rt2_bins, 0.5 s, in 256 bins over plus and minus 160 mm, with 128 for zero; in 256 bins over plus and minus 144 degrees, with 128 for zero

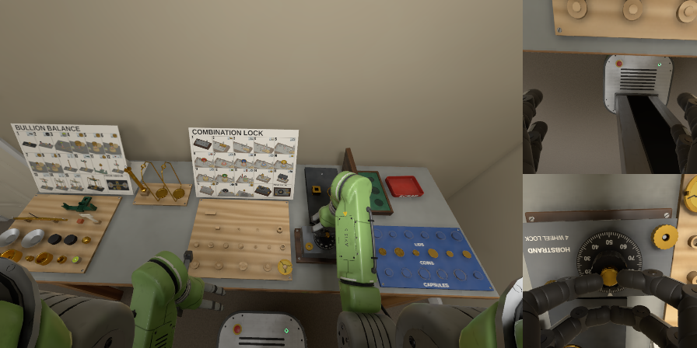R 404 -211 104, 0 0 -100, 1 100 0, 11, tips 15 -13 133, 18 14 133, -18 6 131, -18 -6 131. L 188 187 121, 0 0 -100, 0 -100 0, 126, tips 18 74 147, 18 -74 147, -18 -74 147, -18 74 147. Base. Camera 105 2 798, 61 1 -79, 2 -100 0

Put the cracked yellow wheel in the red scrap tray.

0 128 128 127 128 128 128 193 130 121 127 128 136 126 128 141 129 128 116 128 128 128 128 128 128 128 0 128 128 128 128 128 128 128 128 128 128 128 128 128 128 128
